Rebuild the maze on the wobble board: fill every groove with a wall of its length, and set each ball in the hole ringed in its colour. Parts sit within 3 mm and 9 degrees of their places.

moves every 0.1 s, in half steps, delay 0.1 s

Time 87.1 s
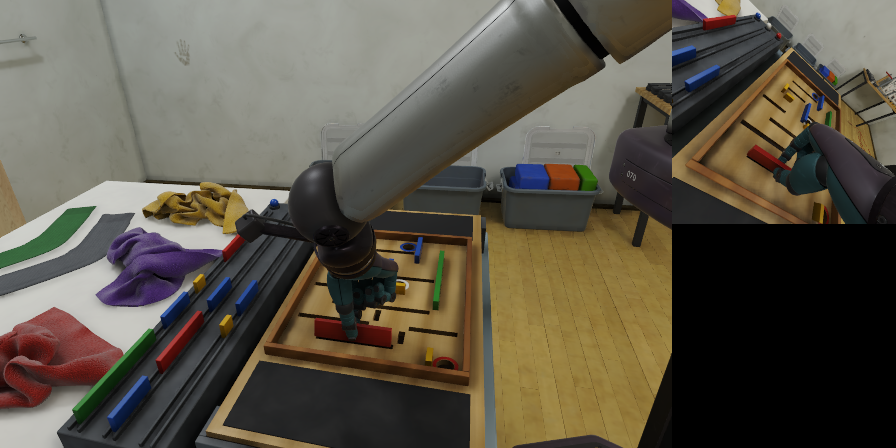C527 R501597368500599490529510595000t515538624i516557626m506544567r490541560l478541554e556485316

R499504492529500498500
R501506492527500498500
R503508494520500499500
R505506497
hold
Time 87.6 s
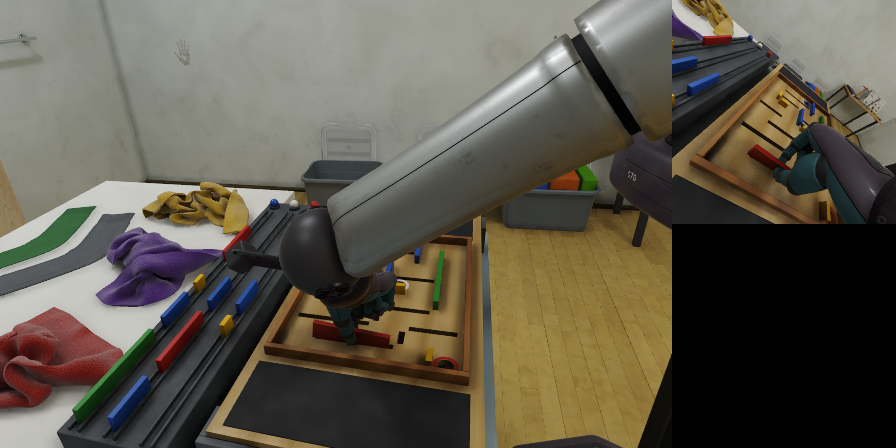C527 R500598367502600507529493595000t515538624i516557626m506544567r490541560l478541554e559495309

hold
R504504503
hold
hold
hold
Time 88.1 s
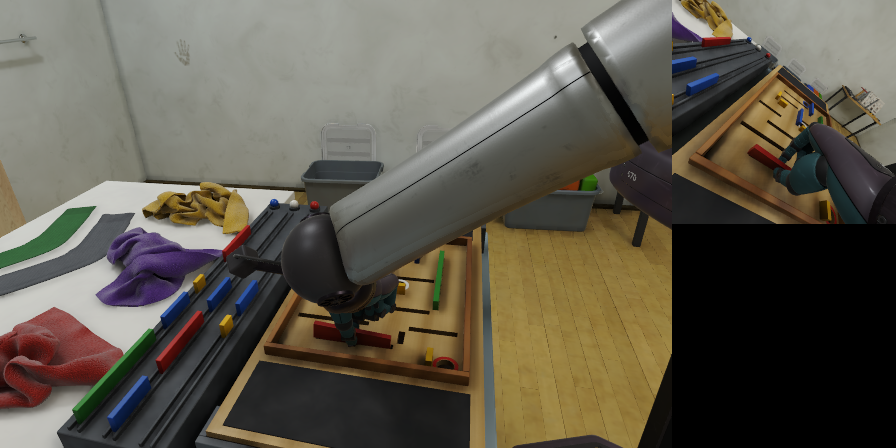C527 R500598367501600509529491595000t516538624i516557626m506544567r490541560l478541554e560496308

hold
R502494502
R504484503496500499500
R503468507488500498500
R504456513476500497500
R507458521458500494500
R508470525447500492500
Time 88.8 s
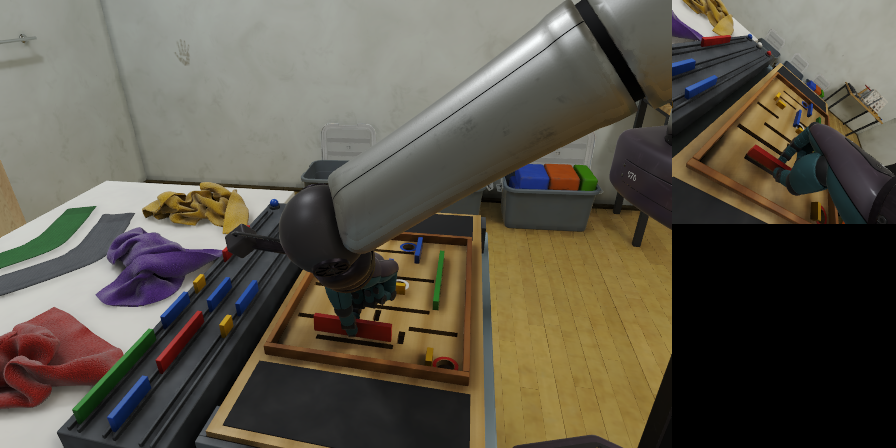C527 R501593367503600501529498596000t516538624i516557626m506544567r490541560l478541554e560491310

R507482523456500496500
R504490513474498498500
R502496502
hold
hold
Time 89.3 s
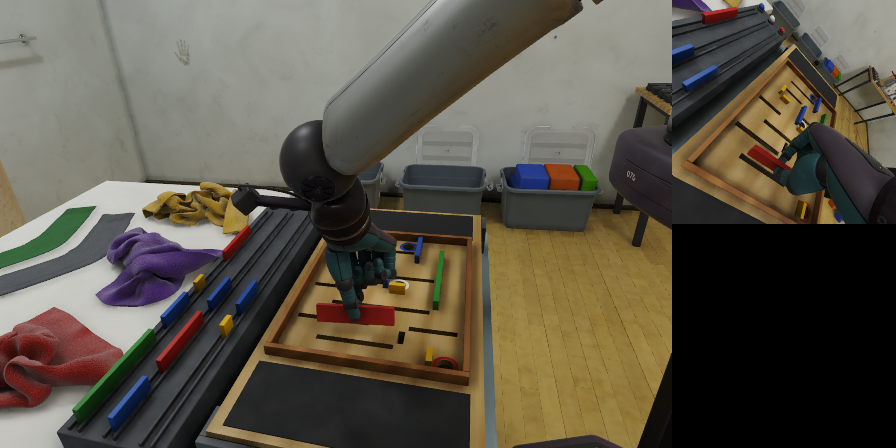C527 R502590369505598478528519594000t516538624i516557626m506544567r490541560l478541554e554477323

hold
hold
R501518492504502501500
R501534482508502503500
R503540482508502503500
R503530490
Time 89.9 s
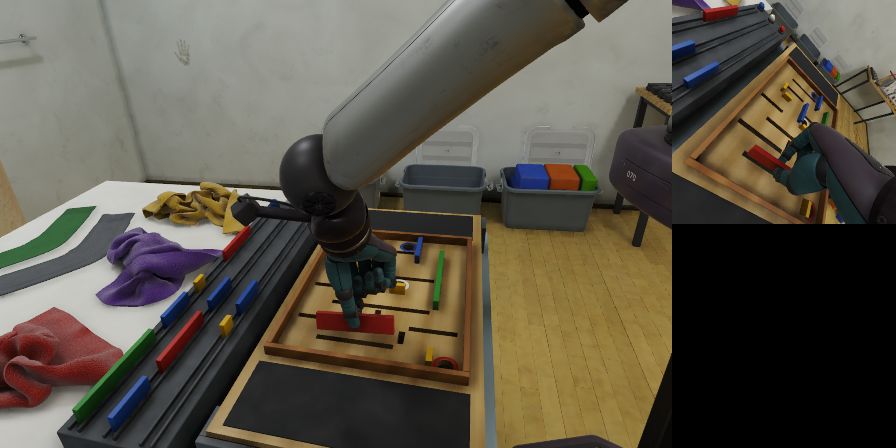C527 R501593368505598480529518594000t516538624i516557626m506544567r490541560l478541554e554479322

R504516503
R503508507
R503504508
R501504506
R497502504506500499500
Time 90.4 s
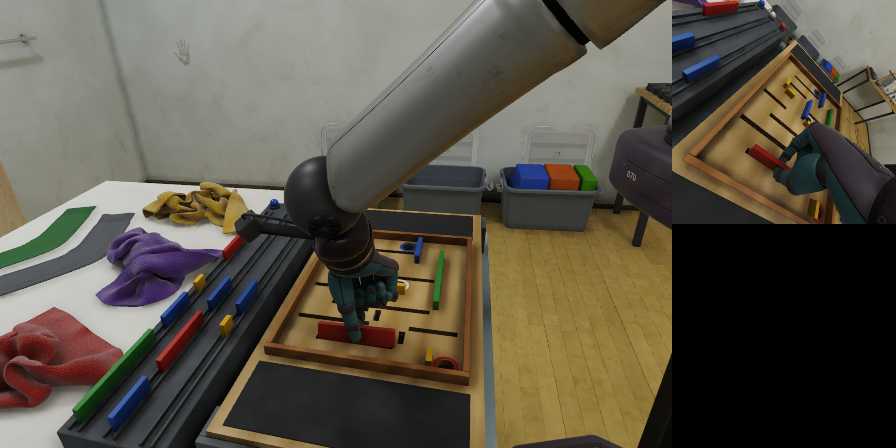C527 R502597368504598482529516594000t516538624i516557626m506544567r490541560l478541554e554483320

R494500501512500498500
R492500497522500499500
R495502495527498498500
R497504492529498498500
R499504492527498498500
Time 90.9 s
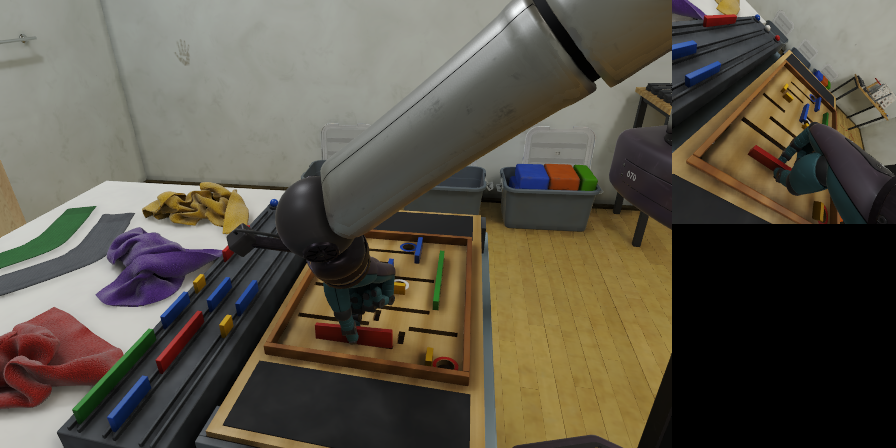C527 R501598367505600494529504596000t515538624i516557626m506544567r490541560l478541554e555488315

R503504494520500501500
hold
R504502501
hold
hold
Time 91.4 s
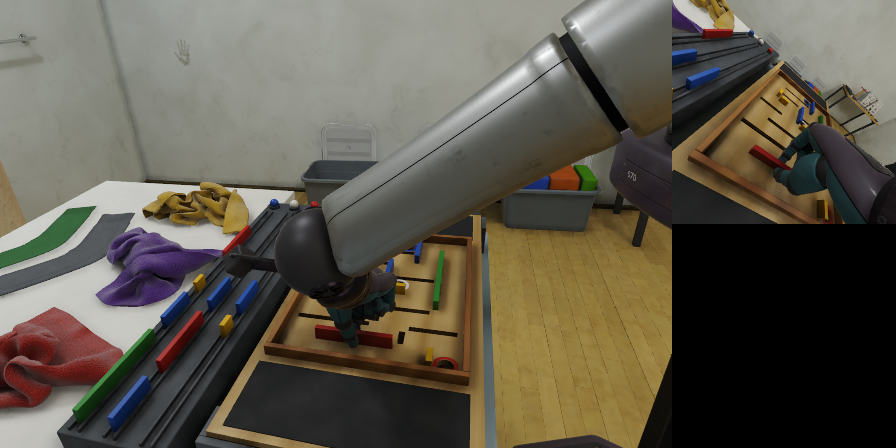C527 R501598367505600505529493596000t515538624i516557626m506544567r490541560l478541554e558495310

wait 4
Rt500503499i500497499
R502498502t500499500i500499500
R502496502t500498500i500502500
R502492502t500496500i500504500
R502482502t500491500i499509500m500500502r500500501l500500501
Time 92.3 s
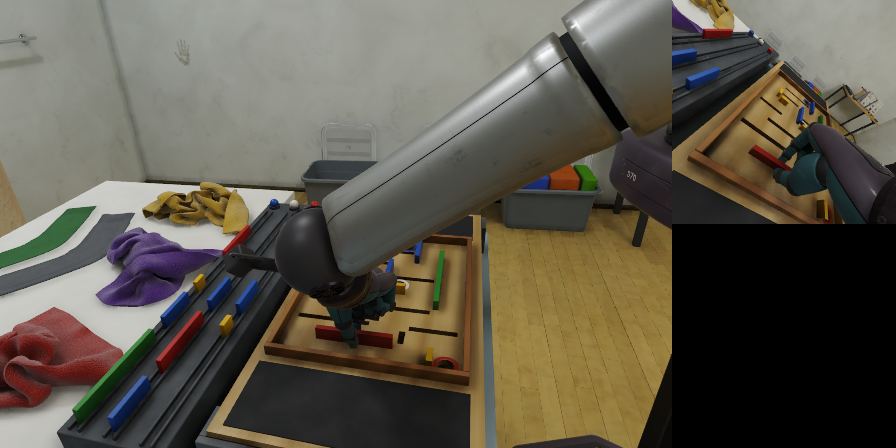C527 R501598367505600505529493596000t515537624i516558626m506544567r490541560l478541554e558495310

R500470502500498500500i499507500r500499503l500499503
R488458498498488500500i499503500m500500502r500499504l501498503
R469454491498476500500m500500502l501499503
R440456483498456500500m500500502r500500502
R415462476498442500500m500500502r500500502l500500502
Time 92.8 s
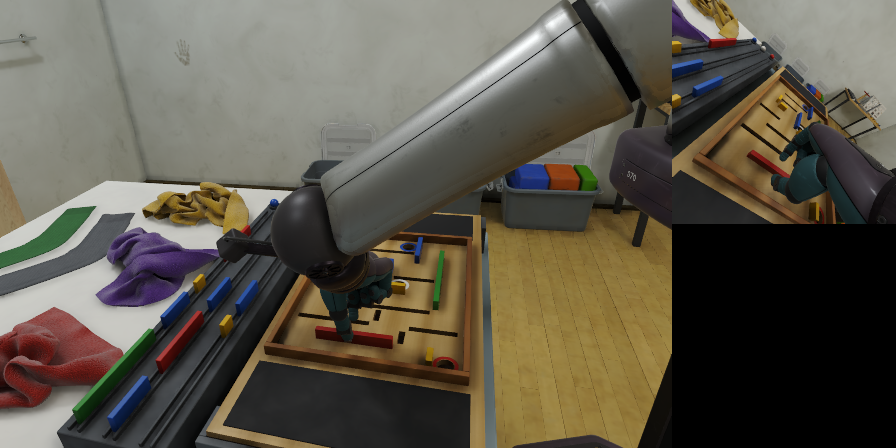C527 R499592366505600505523494597011t515528624i515566626m506543570r490540564l479539558e559490310

R395470471496432499500m500500502
R387480468496428501500m500500502
R385488467496428501500m500500502
R385492467496428501500
R385496467496428501500
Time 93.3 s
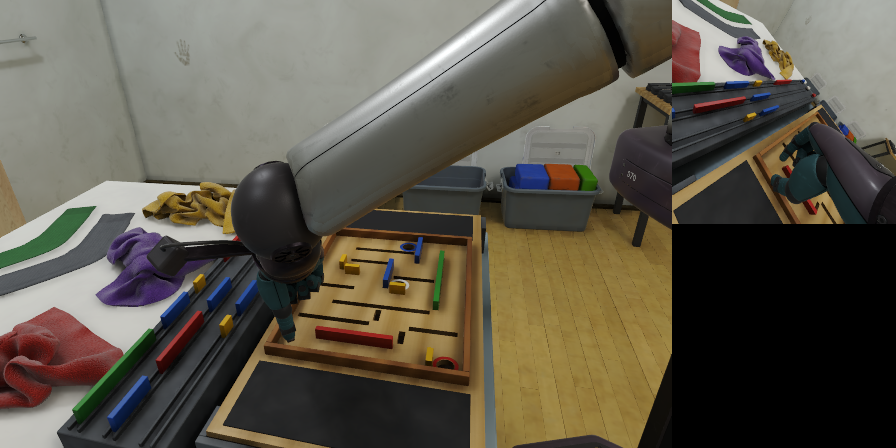C527 R478587360504600505477496597011t515528624i515566626m506543573r490540566l478539560e557488313

R385500467494426501500
R385506469494426501500
R385510469494428501500
R387518470495428503500
R391526470493428503500
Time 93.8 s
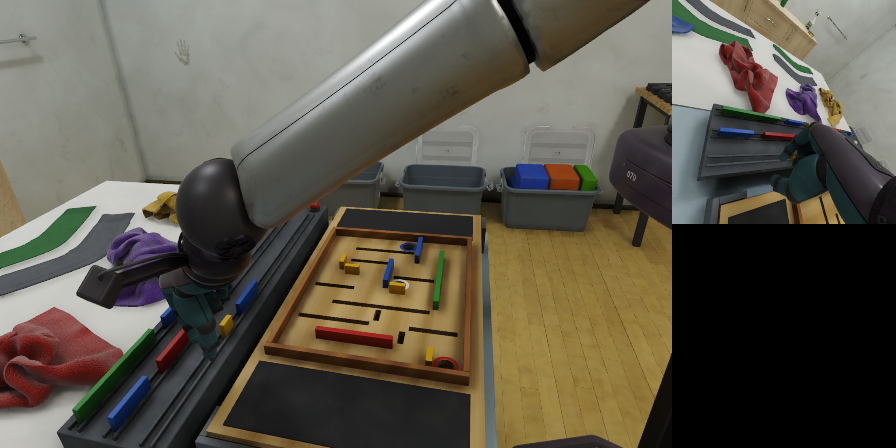C527 R453587353502600503431499572011t515528624i515566626m506543574r490540566l478539560e548488324

R407534474493432503500
R426536481494440501500
R455532489496454501500
R478524497498470502500
R494514499
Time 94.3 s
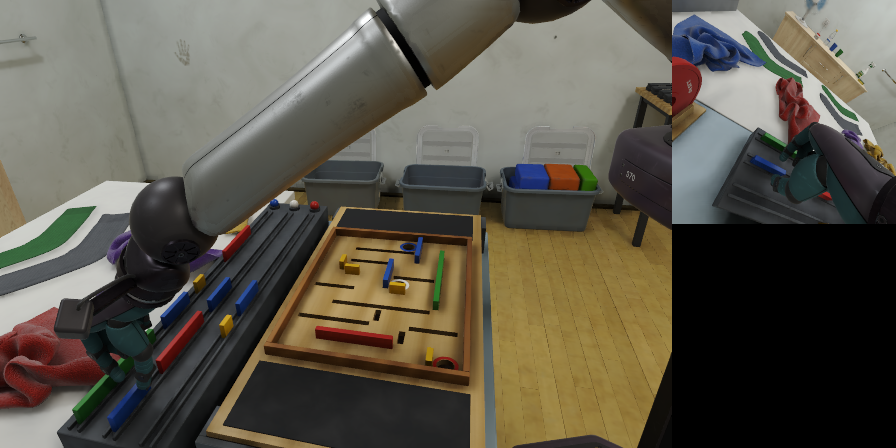C527 R434594347501600501406501533011t515528624i515566626m506543574r490540566l478539560e536493341

R500506502498494502500
hold
hold
hold
hold
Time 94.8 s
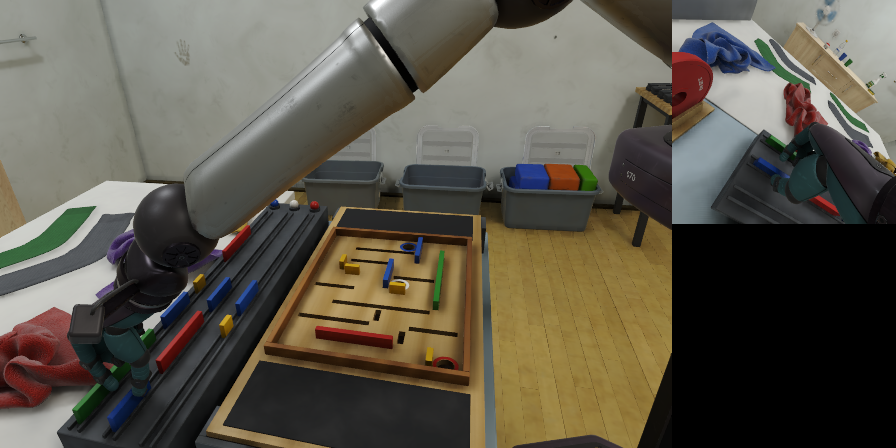C527 R433596347500600500404500527011t515528624i515566626m506543574r490540566l478539560e534494344

hold
R504512501t500505500i501493500
R504524501
R504530501t500505500i501493500
R502522502502502500500t500504500i501493500
R502510502t500504500i501493500
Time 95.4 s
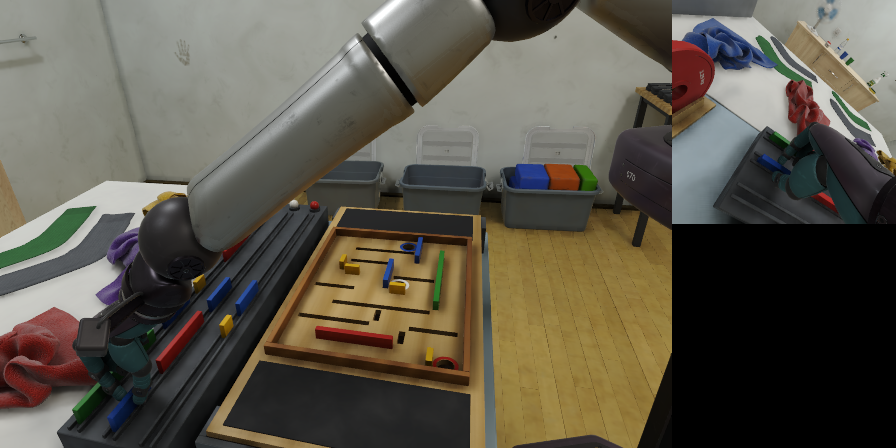C527 R434599347500600500404500527002t515533624i516558626m506543574r490540566l478539560e534496343

Rt500505500i501493499
Rt500502499i500495498
Rt501505498i501492497m500500498r500500498l501500498
Rt500505498m500500497r500500497
Ri501494498m500500497r500500497l501500497
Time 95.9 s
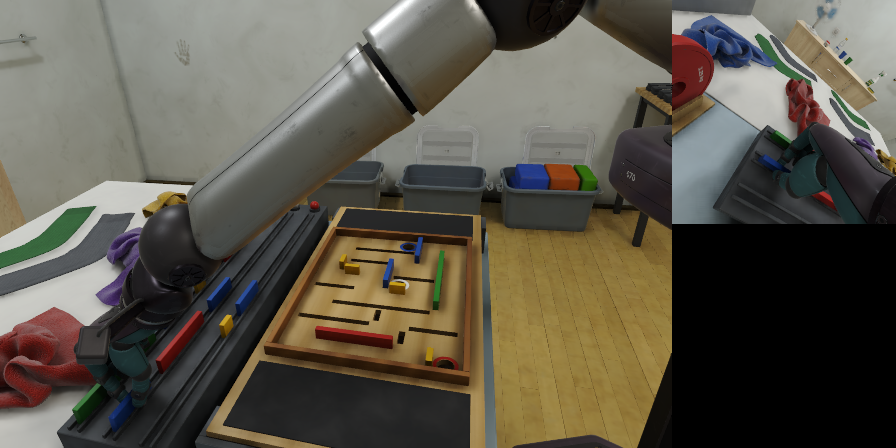C527 R433600347500600501404500528000t515535624i516554626m506543573r490540565l479539559e534498342

Rm500500497r500500497
hold
Rm500500497r500501498l500501498
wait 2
R502486502
R506470503
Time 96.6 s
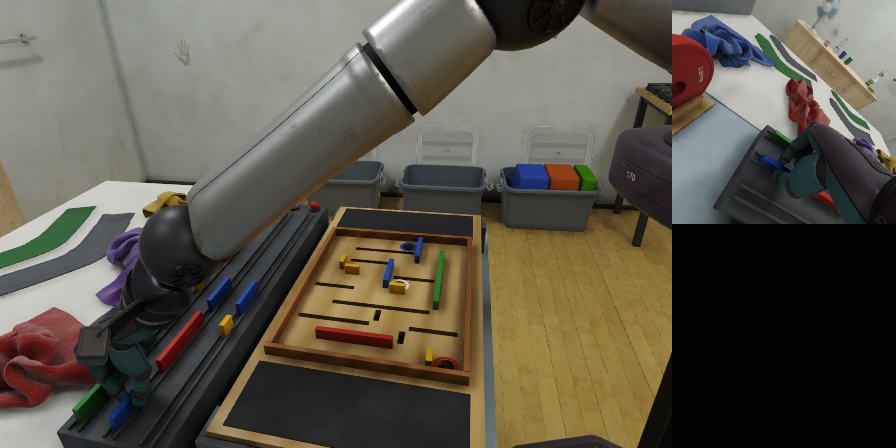C527 R433600347500600501404500528000t515535624i516554626m506543567r490541561l479540555e534498342

R519454507498510500500
R543446512496522497500
R575448523497538495500
R607454532495552493500
R626464538495560493500
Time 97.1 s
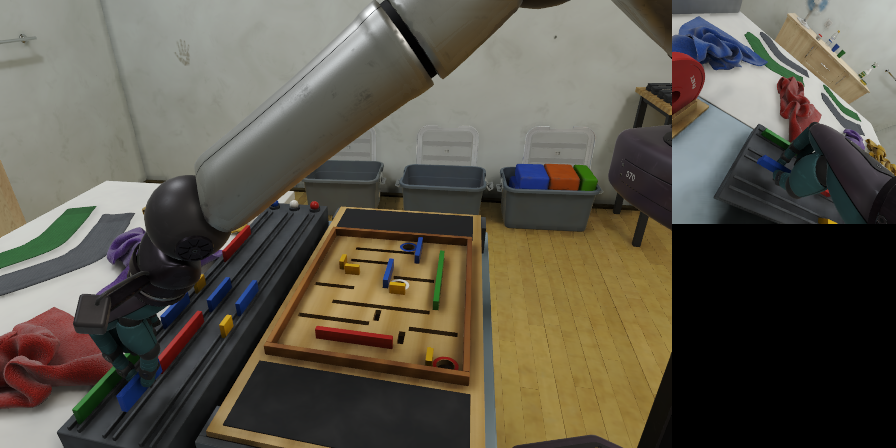C527 R439593348501600499407501537000t515535624i516554626m506543567r490541561l479540555e538489339

R635472542495564493500
R637480542495566493500
R639486542495566493500
R639488542495566491500
R641492543495564491500
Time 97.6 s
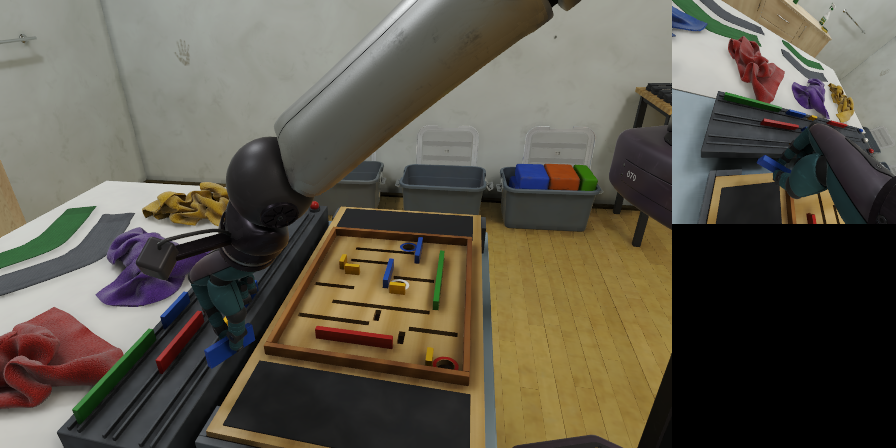C527 R467587356504600493433507574000t515535624i516554626m506543567r490541561l479540555e552477325

R641494543493564491500
R642498541493564491500
R641500543495566491500
R639502542495566491500
R640506540495564491500
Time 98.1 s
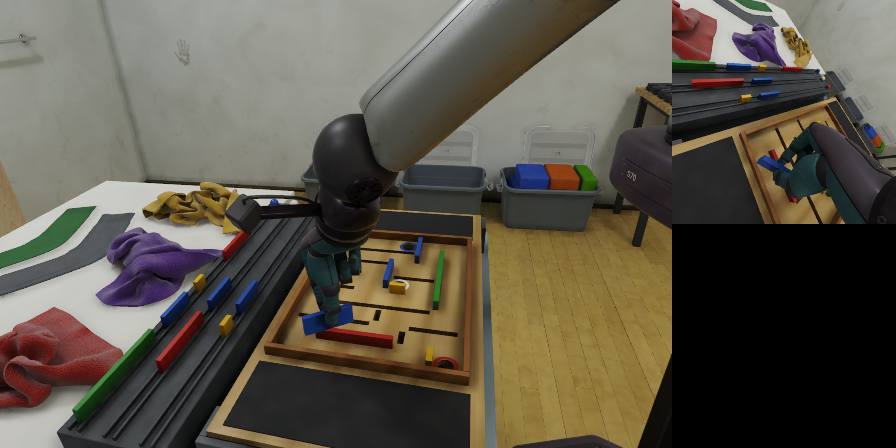C527 R493586363505599487469514594000t515535624i516554626m506543567r490541561l479540555e563471319

R638508540493564493500
R624512536495560493500
R603514531495554493500
R570516520497540493500
R542514514497526495500
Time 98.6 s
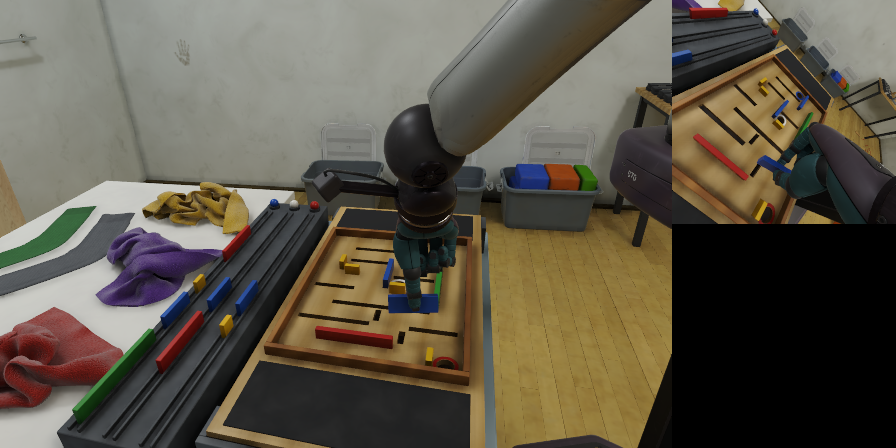C527 R523588371502598481519518596000t515535624i516554626m506543567r490541561l479540555e568466319

hold
R510504503
R504500503500502498500
hold
hold
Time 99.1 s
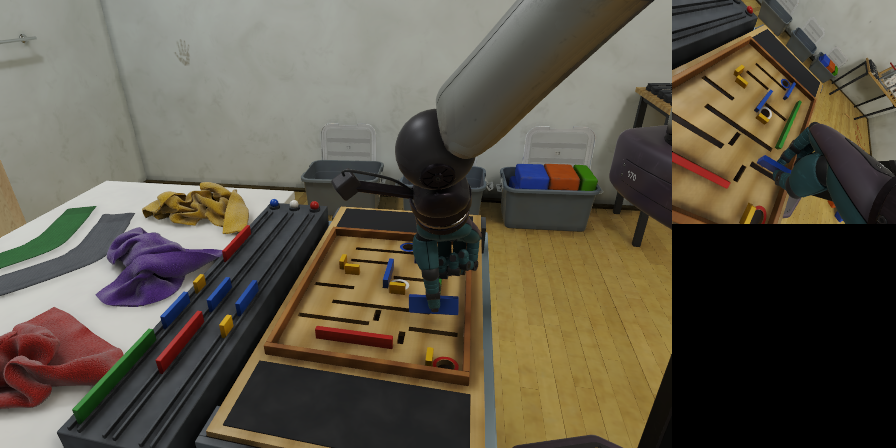C527 R528590373501598480530519593000t515535624i516554626m506543567r490541561l479540555e566467320

hold
hold
R501518496493500503500
R501536492487500506500
R503542492487502504500
R505532497
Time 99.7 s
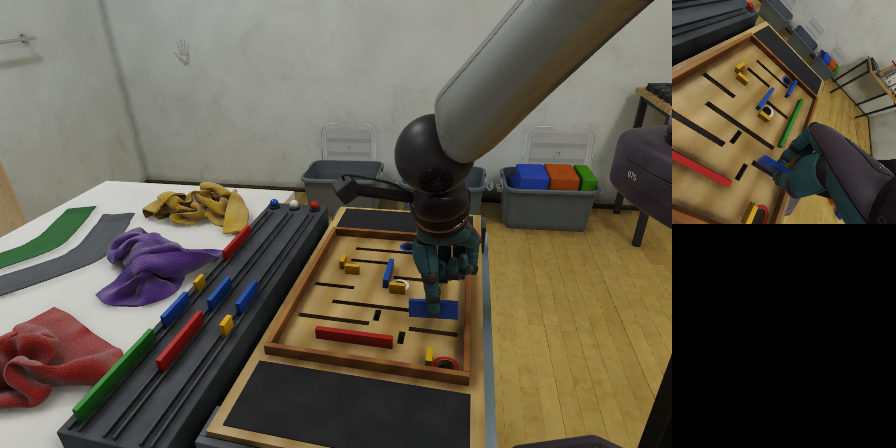C527 R528592372501597477531522593000t515535624i516554626m506543567r490541561l479540555e564467321

R504516501
R503508505
R501504506
R501502508
R497502506506498501500
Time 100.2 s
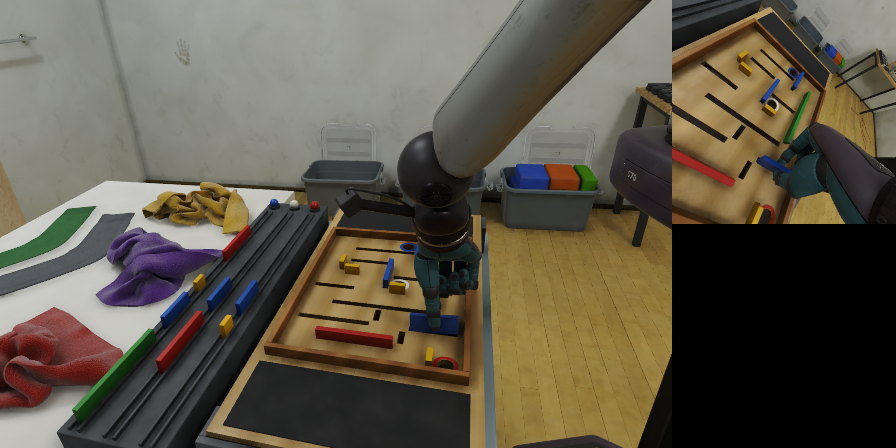C527 R528597371500597474531525592000t515535624i516554626m506543567r490541561l479540555e561469323

R496500501512498500500t502505498m500501500r500501499
R495500495522498499500
R495500493528500502500
R497502492530500502500
R499504492528500504500
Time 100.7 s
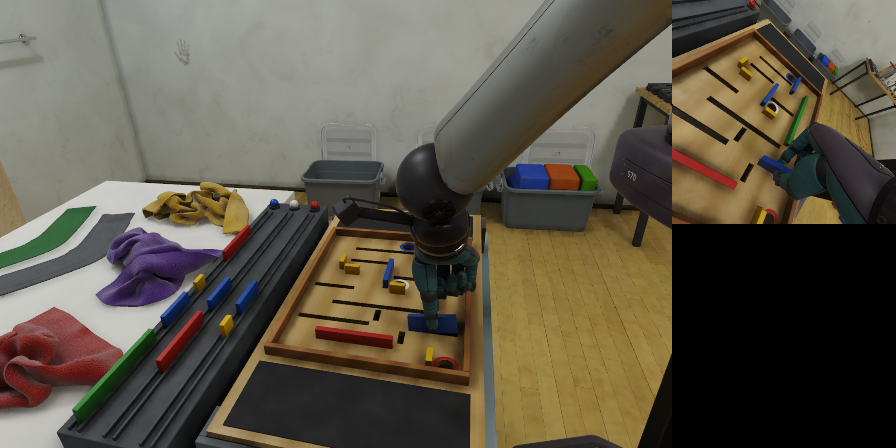C527 R527597371500599484531515594000t515535624i516554626m506544567r490542560l479540555e564474316

R501506494520500503500
R502506498
R502504500
hold
hold
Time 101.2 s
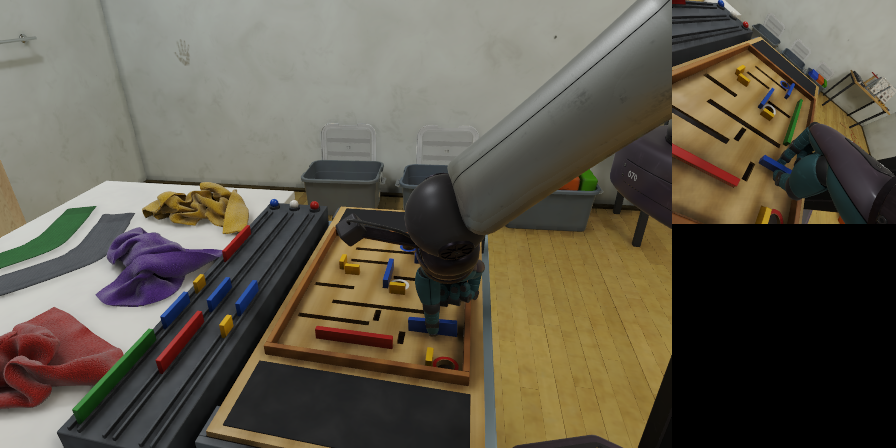C527 R528598371499600497530503595000t515535624i516554626m506544567r490542560l479540555e570482307

hold
hold
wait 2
Rt501503499i501497499
R500498502t500499500i500499500
R502496502t500498500i500502500
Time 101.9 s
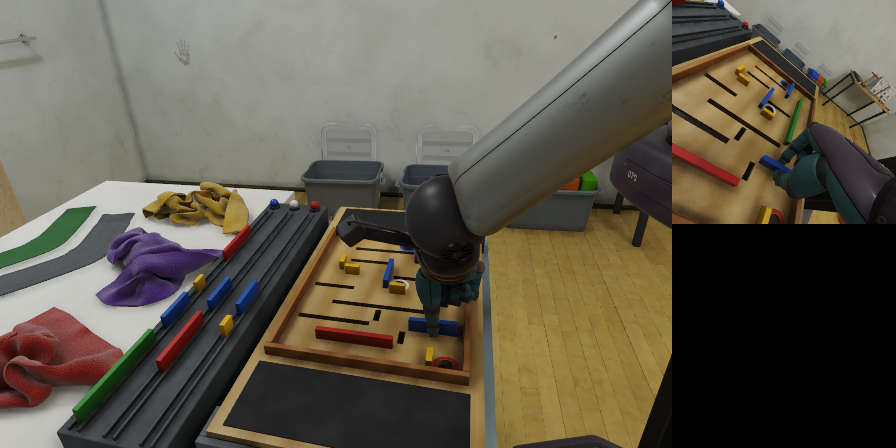C527 R528598370499600497530503595000t515535624i516554626m506544567r490542560l479540555e570482307

R502492502t500496500i499504500
R502480502t500492500i498512499m500500502r500500502l500500501
R500470502500498500500i499510499m500499503l500500502
R482460499500490500500t500498501m500499504
R460456498500480500500i500502500m500499504r500500502l500500502
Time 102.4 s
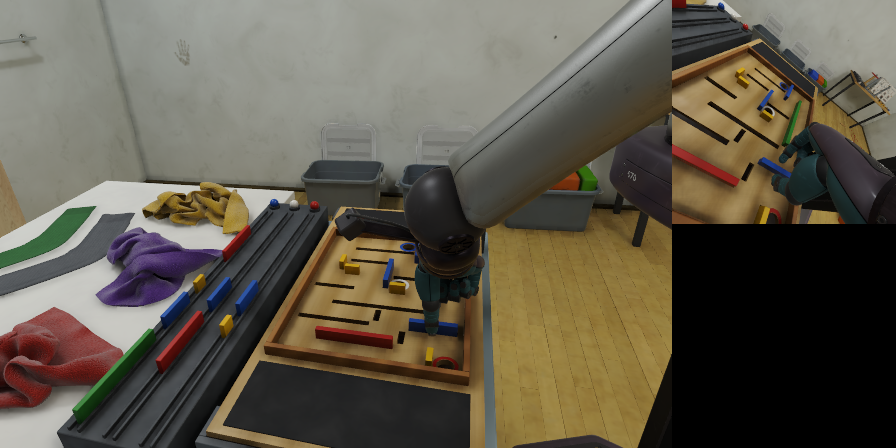C527 R527596370499600497530503595012t515527624i515564625m507544569r490541561l478540556e571480307

R424460493500466500500m500500502
R394466491500454500500m500500502r500500502l500500502
R374474488500446500500r500500502
R368480489502442500500i500499500
R368486489502442502500r500499501
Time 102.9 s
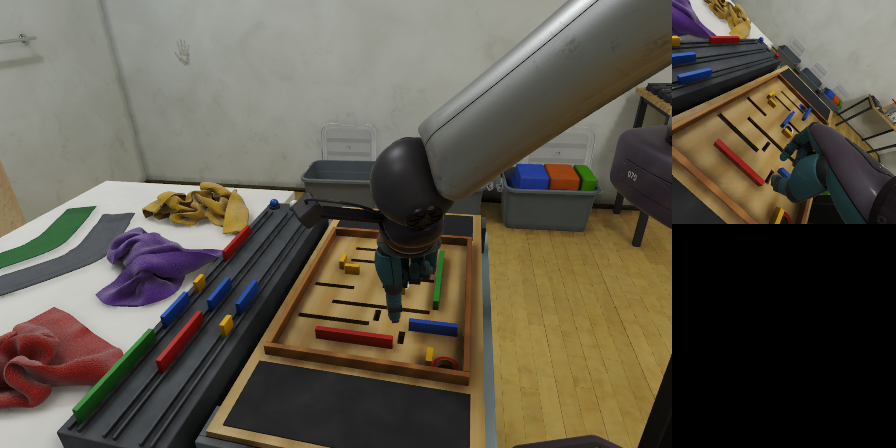C527 R511588369500600497506503600012t515528625i515566625m507543573r490541564l478540558e570477310

R367490487502442502500r500499501l501499501
R367494487500442502500
R365496487500442502500
R366498489500442502500
R367500487502442502500
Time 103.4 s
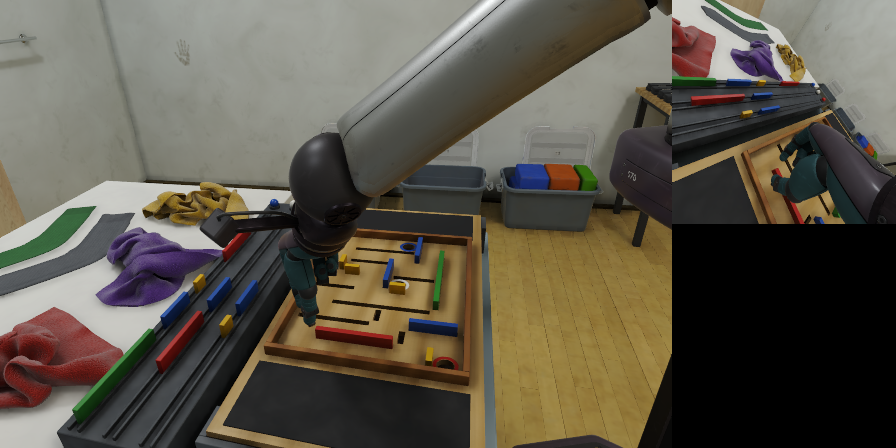C527 R483586366501600498464502593011t515528625i515566625m507543574r490540566l479539560e559479316

R367504487500442502500
R367506487500442502500
R366510489500442502500
R368512487500442502500
R368518487500442502500
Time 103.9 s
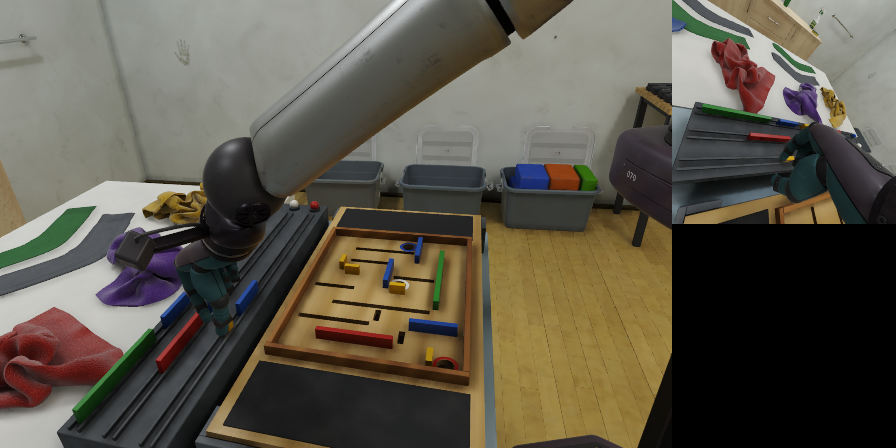C527 R457587363501600499432502573011t515528625i515566625m507543574r490540566l479539560e545483330

R372524488500444502500
R388530490499446504500
R412534493497452504500
R444530496497464504500
R472524500498476502500
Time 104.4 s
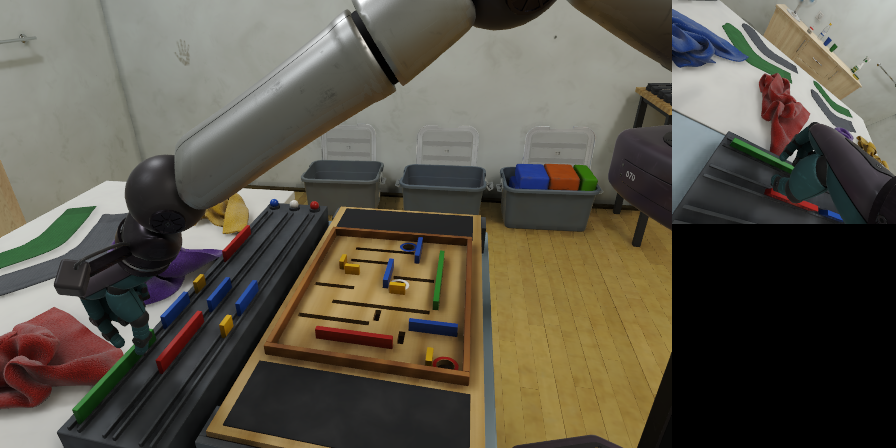C527 R428592360501600501407500537011t515528625i515566625m507543574r490540566l479539560e532496349

R490514499
hold
hold
hold
hold
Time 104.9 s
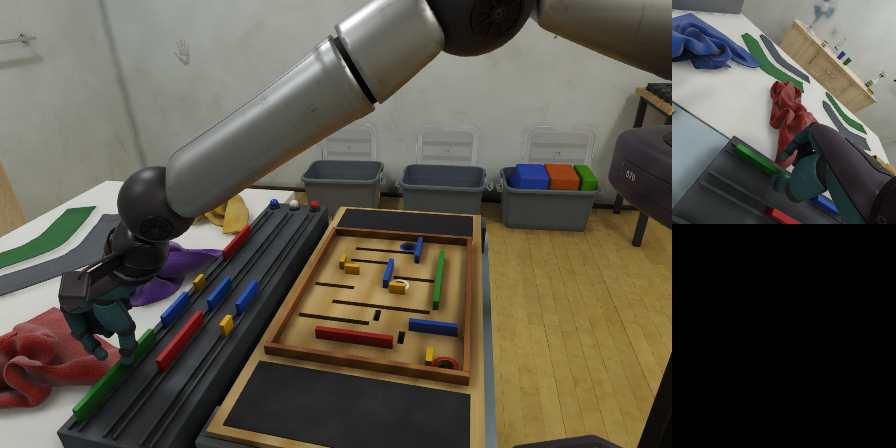C527 R424596360500600500404500527011t515528625i515566625m507543574r490540566l479539560e529500355

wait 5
R504500501
hold
hold
hold
R502508500t500506500i500496500
R502520500
R502524500t500506500i500495500
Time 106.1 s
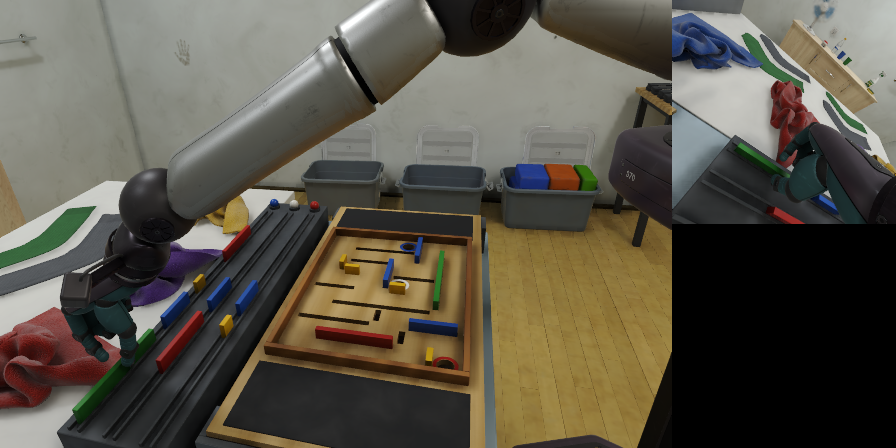C527 R425596360500600500404500527010t515529625i515565625m507543574r490540566l479539560e529500355

R502520500t500506500i500495500
Rt500505500i500495500
Rt500506500i501495500
Rt500503500i500497500
Rt501505498i501495498m500500499r500500499l500500499
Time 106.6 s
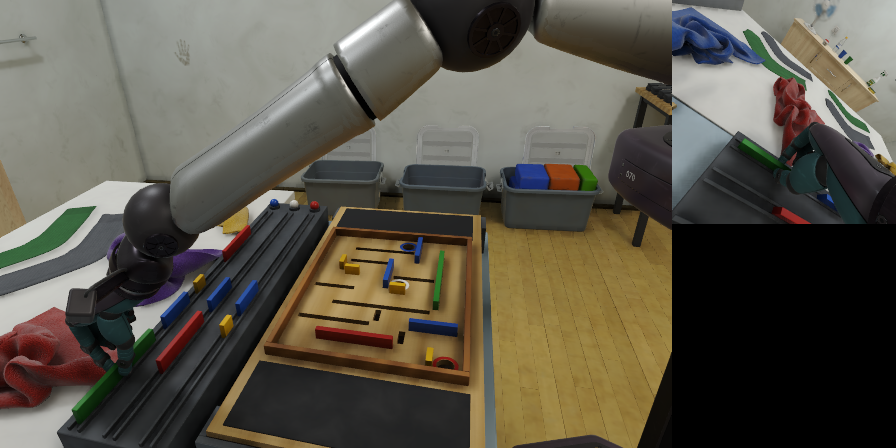C527 R425600359500600500404500527000t515538625i516558626m507543574r490540566l479539560e529503354

R502500502t501506498m500500497r500500497l500500498
Rt501508498i501492498l500500497
Rm500500497r500500497
Rm500500497r500500497l501501498
hold
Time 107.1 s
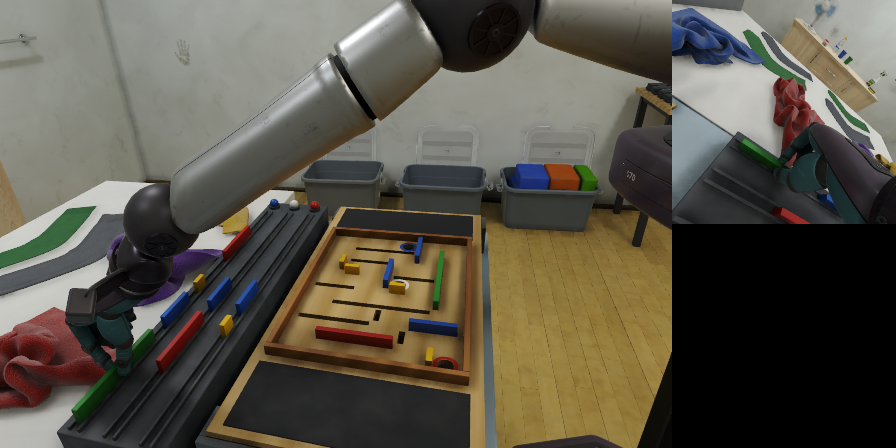C527 R425600359500600500404500527000t515538625i516557626m507543570r490540562l479539557e529503354

hold
R502486502i501493498m500501499r499501499l500501499
R506472503
R517454507500510500500
R539448512498522498500
R570448522496538497500
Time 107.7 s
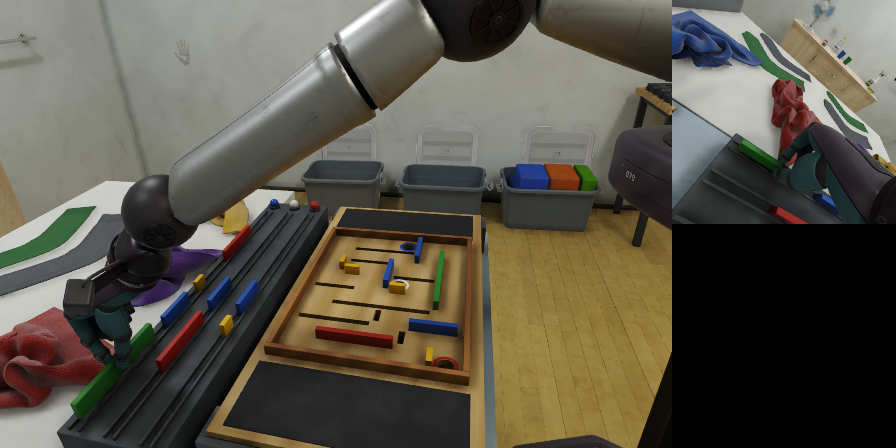C527 R425597360500600500404500528000t515538625i516557626m507544568r490541560l479541555e529500354

R598454532495552495500
R617464541495560495500
R625472544495564493500
R629480545493566493500
R629484545493566493500
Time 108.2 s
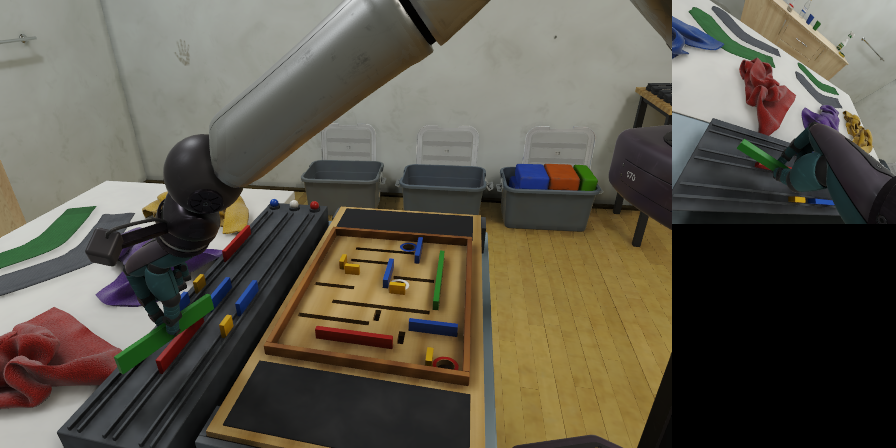C527 R444588366502600496420504559000t515538625i516557626m507544568r490541560l479541555e539484341

R631490545493566493500
R631492545495566493500
R631496545495566493500
R631498545495564493500
R631502545493564493500
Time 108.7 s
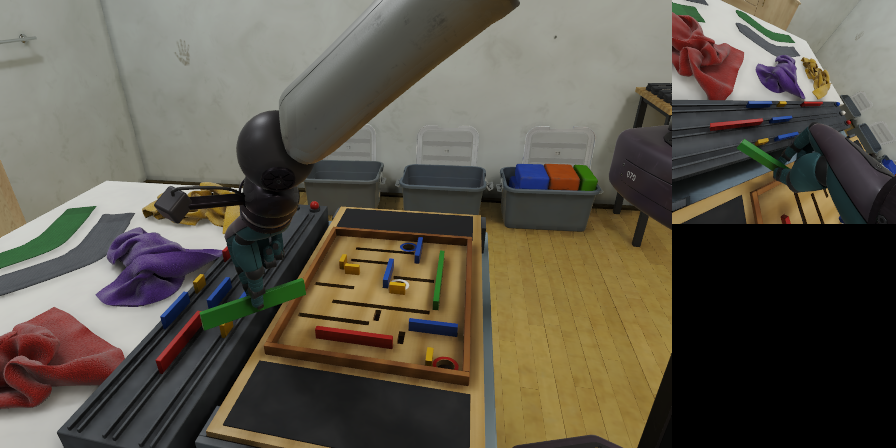C527 R471586374502599489456511589000t515538625i516557626m507544568r490541560l479541555e549476331

R631502545493564493500
R631506545493564493500
R627508545493564493500
R614512539493560493500
R594514532495554493500
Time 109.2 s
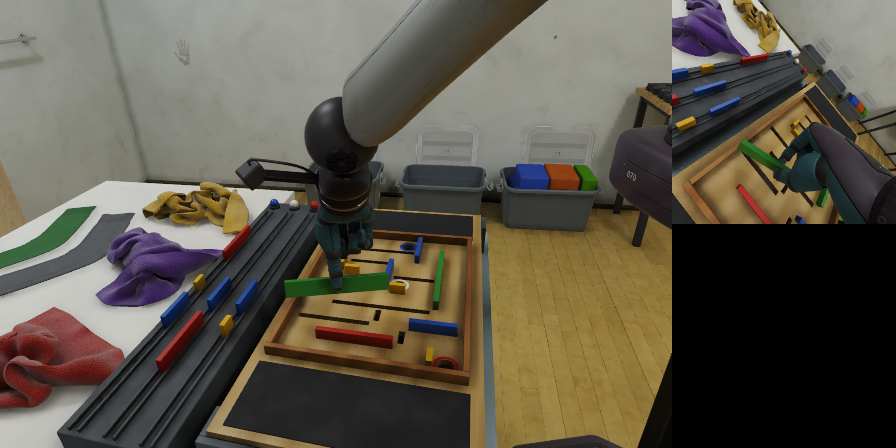C527 R498587383500599483501517599000t515538625i516557626m507544568r490541560l479541555e555471328

R564514521497540495500
R538514514499526496500
R519510507498514498500
hold
hold
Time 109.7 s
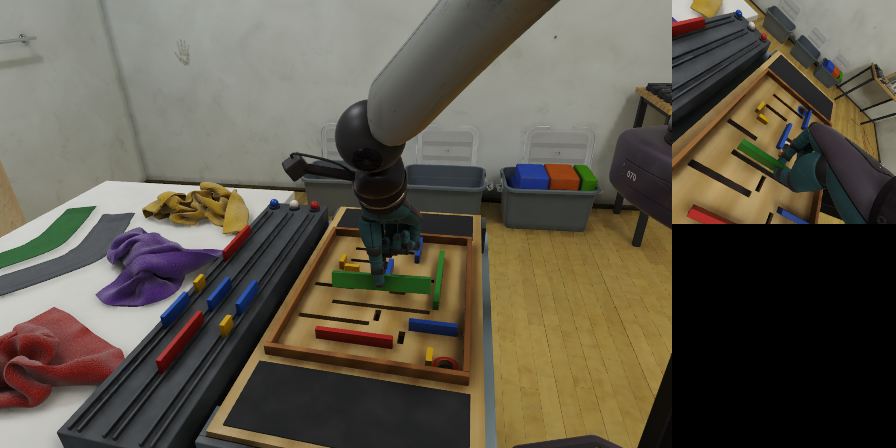C527 R512590387498598481530519594000t515538625i516557626m507544568r490541560l479541555e554471329

hold
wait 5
R499498504
hold
hold
hold
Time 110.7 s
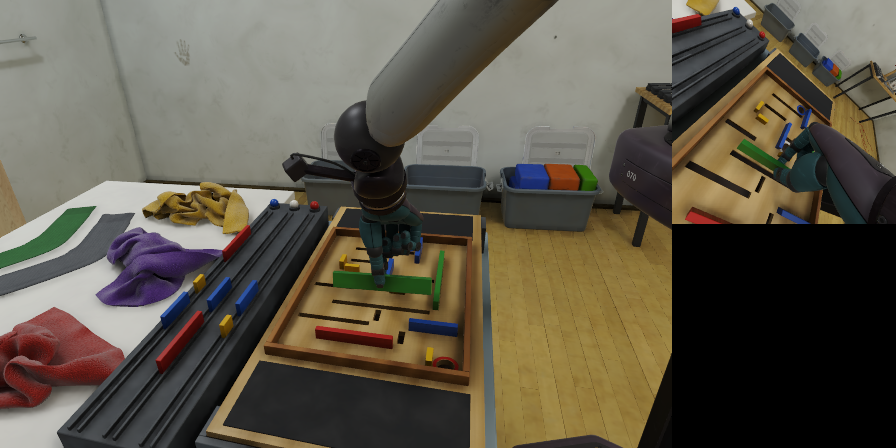C527 R512590387498598481530519593000t515538625i516557626m507544568r490541560l479541555e554471329

R501516494497498504500
R498532486493496505500
R500536486493496505500
R501528494
R502516502
R503508507
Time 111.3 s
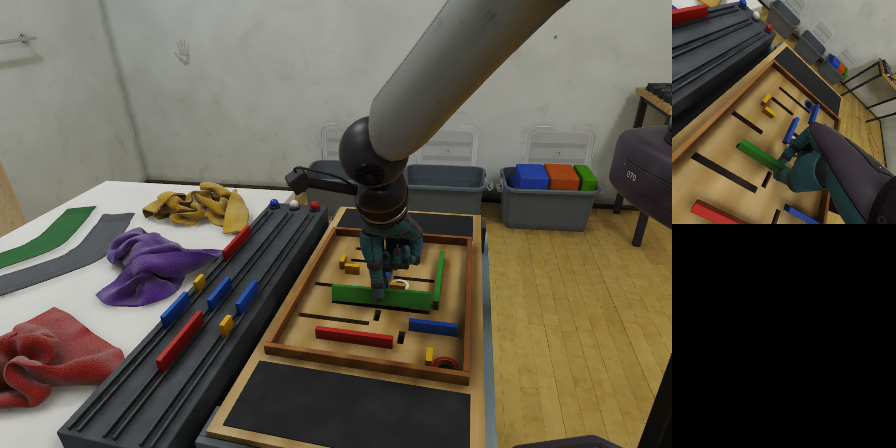C527 R511595385496597478528522593000t515538625i516557626m507544568r490541560l479541555e552473330

R503504508
R501502508502500500500
R499502506506500499500
R494500501512500498500
R494502497521500497500
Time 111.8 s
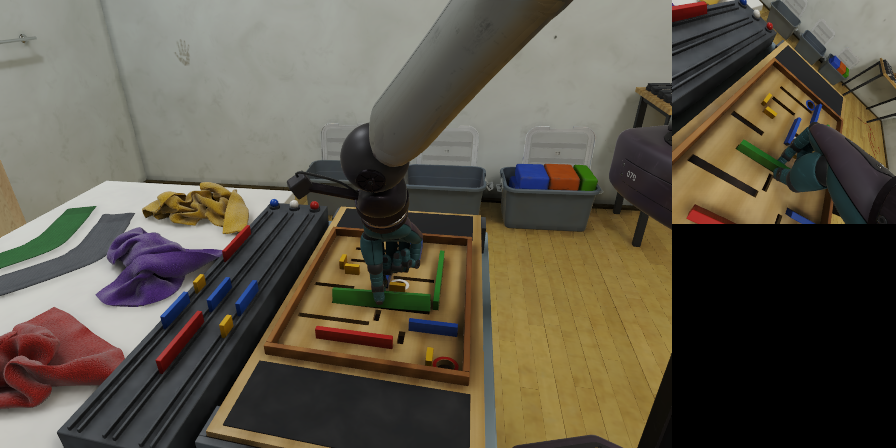C527 R511596386496598479528521594000t515538625i516557626m507544568r490541560l479541555e551474330

R493502493527498498500
R495504491529498498500
R497504492527500498500
R501506494518500499500
R502506498510500499500
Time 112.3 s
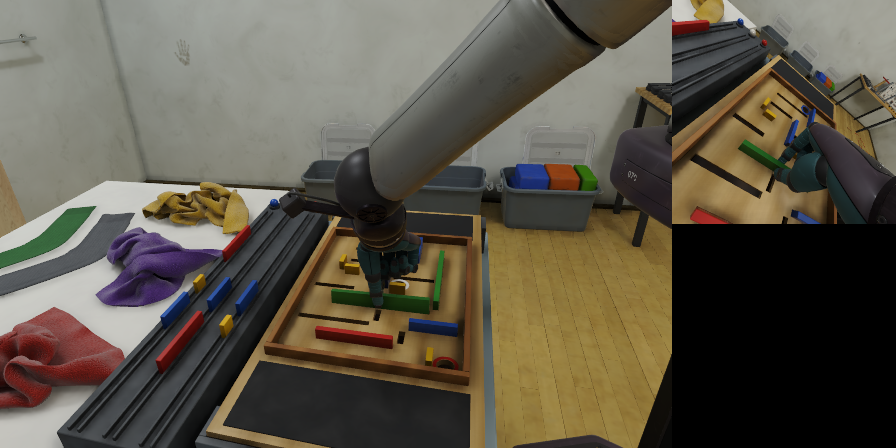C527 R510597385499600496528505596000t514539625i516557626m507544568r490541560l479541555e555484318

R502506500
hold
hold
hold
hold
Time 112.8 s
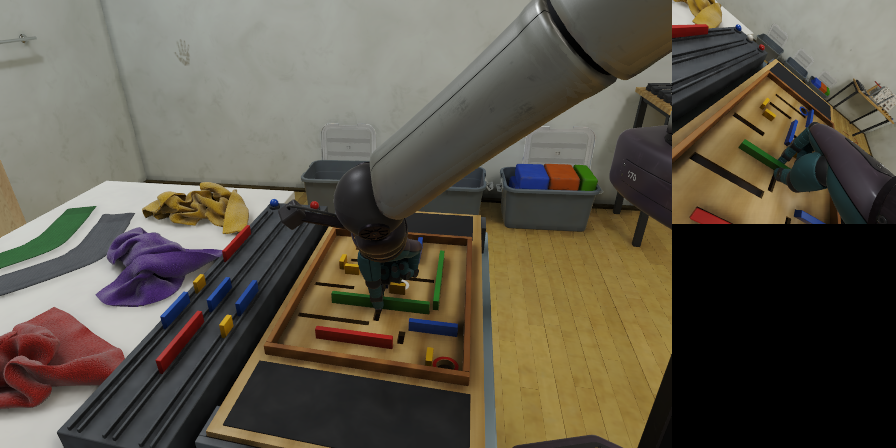C527 R510598385499600500528500596000t514539625i516557626m507544568r490541560l479541555e556487315

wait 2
R502498502t501504499i500496499
R502496502t499500500i500499500
R502494502t500498500i500502500
R502492502t500496500i499504500
R502482502t501489499i499510499m500500502r500500502l500499501
R500470502500498500500i499508499l500500502
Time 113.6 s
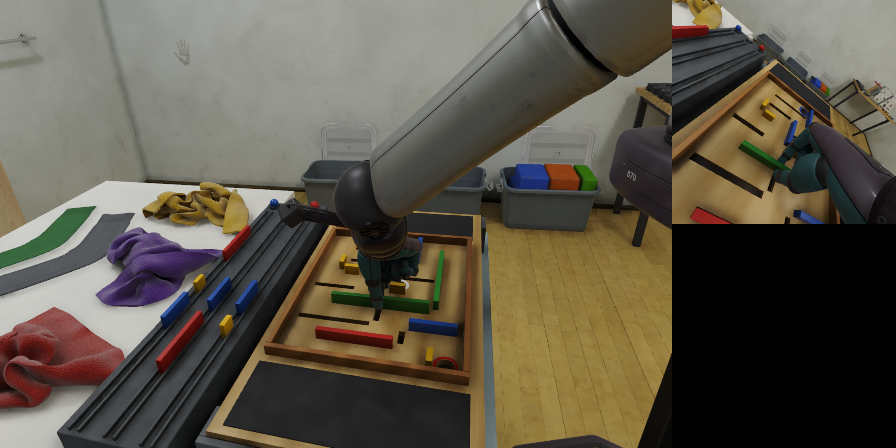C527 R510598385499600500528500596000t514537625i516559627m507544568r490541560l479541555e556486315

R486460498500488500500t501494499i500504499m500500502r500500502l500500502
R466454495500476500500m499500502r500500502l500500502
R437458491500456500500i500499500m499500502r500500502
R409462487500442500500m500500502r500500502l500500501
R391472484500432500500m500500502r500500502l501500501
